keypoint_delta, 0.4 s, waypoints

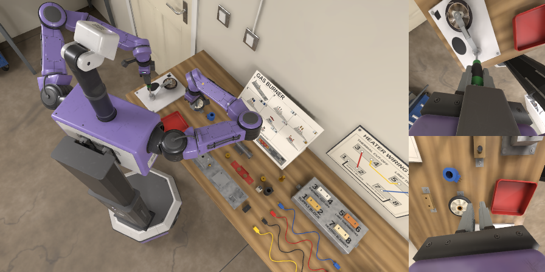R 21 1133 744, 0 100 0, -65 0 -76, 15. L -215 1073 852, 1 100 0, 7 0 -100, 25. Base. Camera 1250, 6 89 45, 100 -7 0

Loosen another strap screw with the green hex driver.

R500500500500501500500501499 L500476502500499515502499483 B500500500
